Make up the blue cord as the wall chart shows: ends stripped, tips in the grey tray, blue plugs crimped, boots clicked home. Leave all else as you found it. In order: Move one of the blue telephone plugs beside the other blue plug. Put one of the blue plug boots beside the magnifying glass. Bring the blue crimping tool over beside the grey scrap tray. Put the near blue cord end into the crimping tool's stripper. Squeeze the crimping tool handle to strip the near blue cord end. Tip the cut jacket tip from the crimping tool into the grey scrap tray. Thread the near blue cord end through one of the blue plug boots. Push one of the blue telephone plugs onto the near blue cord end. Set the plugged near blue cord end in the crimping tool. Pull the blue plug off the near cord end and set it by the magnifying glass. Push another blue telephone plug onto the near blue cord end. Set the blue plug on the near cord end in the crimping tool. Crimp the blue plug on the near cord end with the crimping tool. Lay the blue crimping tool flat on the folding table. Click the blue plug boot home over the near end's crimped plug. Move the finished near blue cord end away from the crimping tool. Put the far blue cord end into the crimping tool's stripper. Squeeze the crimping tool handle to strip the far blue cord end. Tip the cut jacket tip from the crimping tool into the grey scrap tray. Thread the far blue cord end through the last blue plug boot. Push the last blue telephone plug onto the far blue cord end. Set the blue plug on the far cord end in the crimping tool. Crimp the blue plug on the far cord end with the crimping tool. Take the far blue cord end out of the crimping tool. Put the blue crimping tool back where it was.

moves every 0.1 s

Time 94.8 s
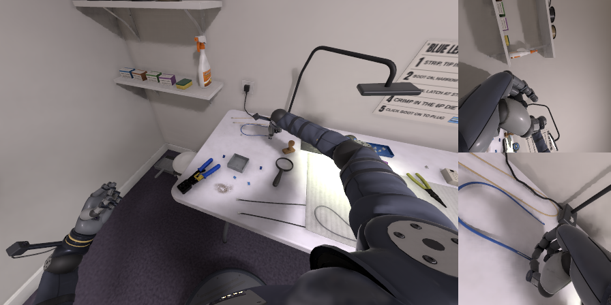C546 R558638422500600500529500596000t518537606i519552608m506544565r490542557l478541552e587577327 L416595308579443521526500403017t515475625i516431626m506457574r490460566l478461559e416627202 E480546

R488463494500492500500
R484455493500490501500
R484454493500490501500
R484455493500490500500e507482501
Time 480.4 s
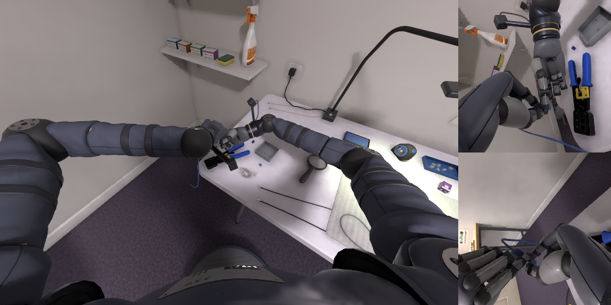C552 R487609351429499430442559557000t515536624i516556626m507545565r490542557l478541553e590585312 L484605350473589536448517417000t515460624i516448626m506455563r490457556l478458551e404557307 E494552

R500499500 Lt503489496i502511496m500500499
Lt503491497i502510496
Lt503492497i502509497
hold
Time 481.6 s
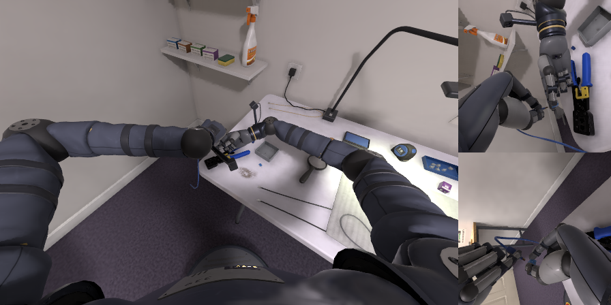C552 R490612350429499430443559557000t515536624i516556626m507545565r490542557l478541553e591586311 L485605350473589536447517417000t516463625i517451625m506455563r490457556l478458551e404557307 E494552

hold
hold
hold
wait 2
R514499503506501495500 Lt502488497i501504499m500500501l501500501
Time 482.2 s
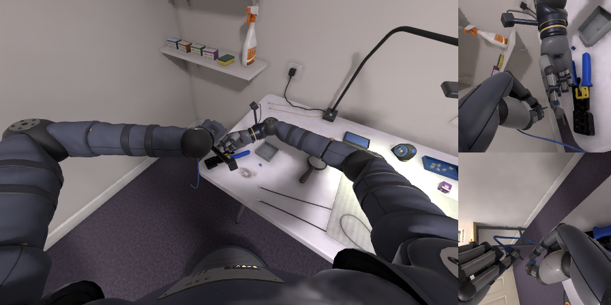C552 R490613350429499429443559557000t515536624i516556626m507545565r490542557l478541553e591586310 L484605350473589536448517417000t516463625i517450625m506455563r490457556l478458551e404557307 E494552

R529498506511502491500
R535497505514503490500 Lt502489497
R534498501514503490500e530478489 Lt502491497
R534498498514502489500
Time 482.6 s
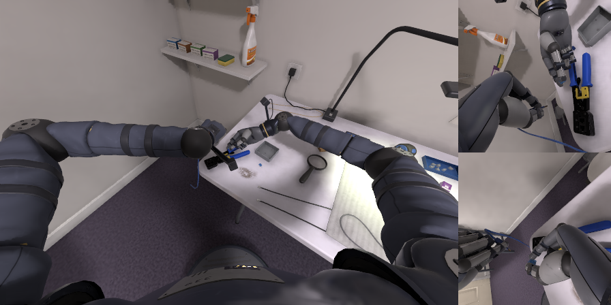C552 R503613352428522434453554570000t515536624i516556626m507545565r490542557l478541553e603578307 L484605350473589536447517417000t516460625i517448626m506455563r490457556l478458551e404557307 E494552

R534499496514502489500
R533500495514502490500
R533501493514502490500
R533501492514502490500
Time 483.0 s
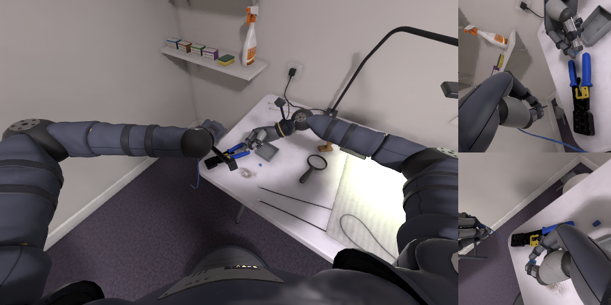C552 R518614350431547444464545582000t515536624i516556626m507545565r490542557l478541553e615570299 L484605350473589536447517417000t516461625i517448626m506455563r490457556l478458551e404557307 E494552

R532502491514502490500
R531504490514502490500
R531506489514502489500
R531507489513503489500
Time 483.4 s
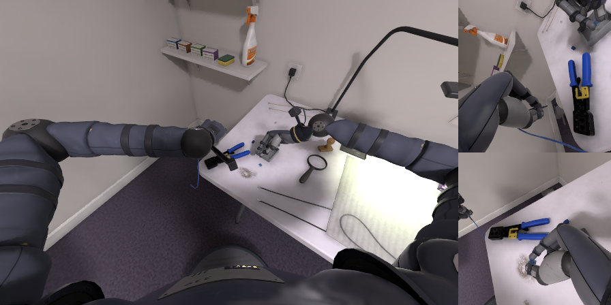C552 R532616346439567459473531591000t515536624i516556626m507545565r490542557l478541553e625564287 L484605350473589536448517417000t516461625i517448626m506455563r490457556l478458551e404557307 E494552

R530509488513503490500
R528513488514502490500
R527515488514502490500
R524519488514502490500
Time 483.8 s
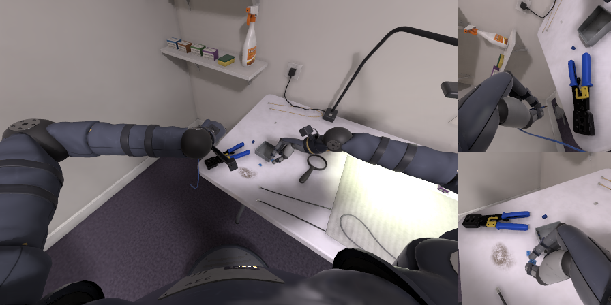C552 R545622342449583477480515597000t515536624i516556626m507545565r490542557l478541553e632560275 L484605350473589536448517417000t516461625i517448626m506455563r490457556l478458551e404557307 E494552

R520523490514503489500 Lt501492497i501507497m500501501r500500501
R514528492514503489500
R508529494513502490500
R503524497508501494500
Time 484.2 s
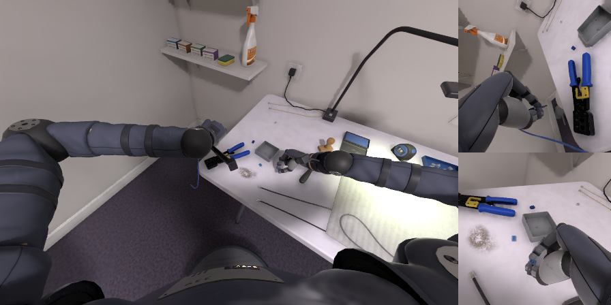C552 R552634339462592497485497599000t515536624i516556626m507545565r490542557l478541553e633561270 L484605350473589536448517417000t516460624i517447626m506456564r490457557l478458552e404557307 E494552

R501516499
R500511500
R500508500
hold
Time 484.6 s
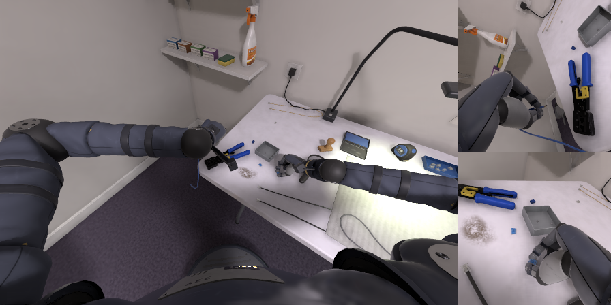C552 R553639339463593499485495599000t516536624i516556626m507545565r490542557l478541553e633564271 L484605350473589536448517417000t516460624i517447626m506456564r490457557l478458552e404557307 E494552

hold
Rt500505499i501492497m500500499
hold
R500500500
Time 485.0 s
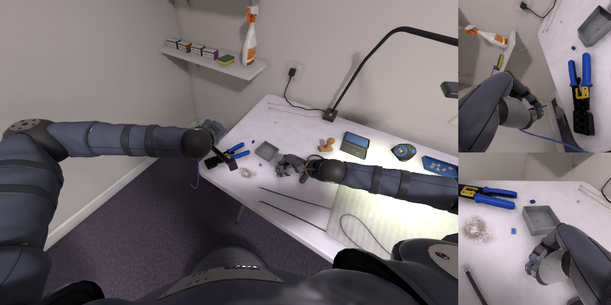C552 R553639339463593499485495599000t516536624i516556625m507545565r490542557l478541553e633564271 L484605350473589536448517417000t516460624i517447626m506456564r490457557l478458552e404557307 E494552

hold
hold
hold
R500500500
hold
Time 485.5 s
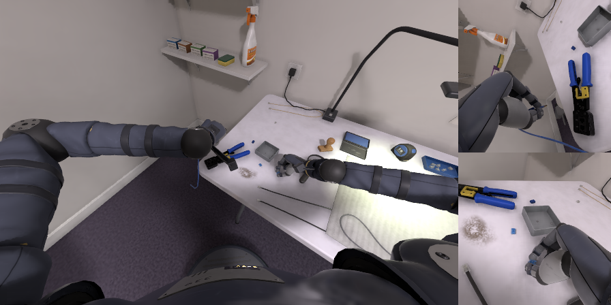C552 R553639339464593499485495599000t516535624i516555625m507545565r490542557l478541553e633564271 L484605350473589536448517417000t516460624i517447626m506456564r490457557l478458552e404557307 E494552

hold
hold
Ri501494498
Rt500503499i501497499
Rt500499500i500501500
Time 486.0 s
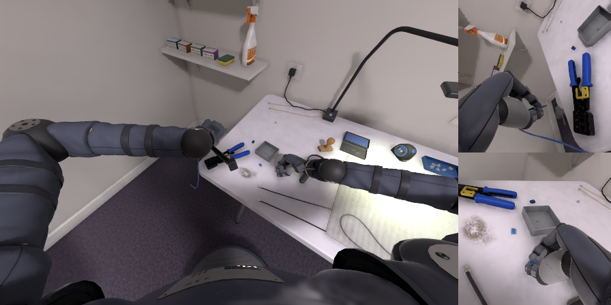C552 R553639339464593499485495599000t516535624i516556625m507545565r490542557l478541553e633564271 L484605350473589536448517417000t516460624i517447626m506456564r490457557l478458552e404557307 E494552

Rt500498500i500501500
Rt500497500i499502500
Rt500496500i499503500
Rt500496500i500504500 Lt501494498i501509497
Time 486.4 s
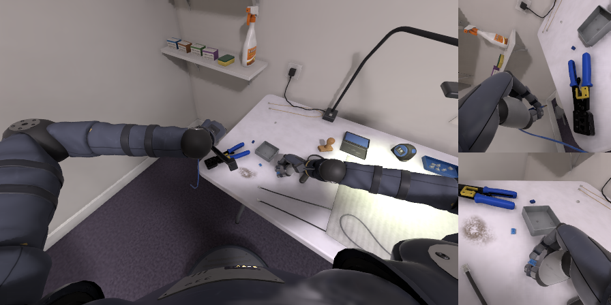C552 R553639339464593499485495599003t516533624i516558625m507545564r490542557l478541553e633564271 L484605350473589536448517417000t516460624i517447626m506456564r490457557l478458552e404557307 E494552

Rt500496500i500503500
hold
Rt500497501
hold
